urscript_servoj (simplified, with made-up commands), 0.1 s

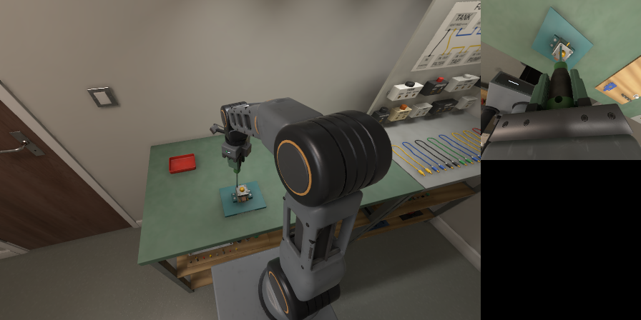R joints -7 8 112 0 61 -39, 445 44 235, -1 0 -100, 71 -70 0, 31. Torso joints 567. Base. Head -15 47. Camera 17 146 714, 66 -18 -73, -26 -97 0
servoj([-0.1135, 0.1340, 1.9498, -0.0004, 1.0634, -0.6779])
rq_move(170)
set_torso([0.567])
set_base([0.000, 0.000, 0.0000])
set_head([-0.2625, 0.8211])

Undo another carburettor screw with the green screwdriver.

servoj([-0.1155, 0.1328, 1.9517, 0.0026, 1.0630, -0.1539])
rq_move(192)
